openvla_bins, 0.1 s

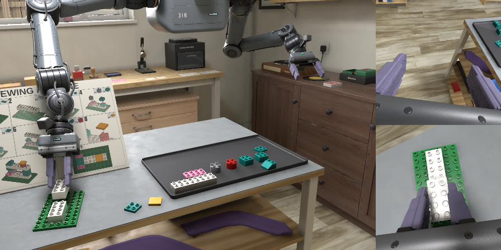R -326 146 872, 12 94 -32, -99 8 -14, 30. L 497 -205 1401, 11 76 -64, -99 10 -5, 94. Base. Camera 471, -3 -95 -32

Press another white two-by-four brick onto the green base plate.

128 131 129 128 128 128 1 128 128 128 128 128 128 255 128 128 128
